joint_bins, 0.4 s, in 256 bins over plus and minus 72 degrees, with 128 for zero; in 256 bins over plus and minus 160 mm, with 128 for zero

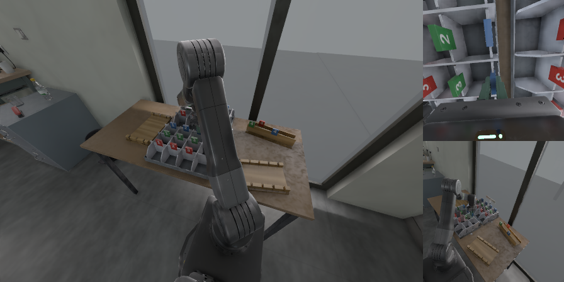R joints -42 44 79 0 56 -49, 504 312 105, 0 0 -100, 100 1 0, 10. Torso joints 448. Base. Head 19 46. Camera -92 28 690, 66 23 -72, 33 -95 0

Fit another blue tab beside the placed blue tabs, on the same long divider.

128 128 128 128 128 128 72 128 128 128 128 128 128
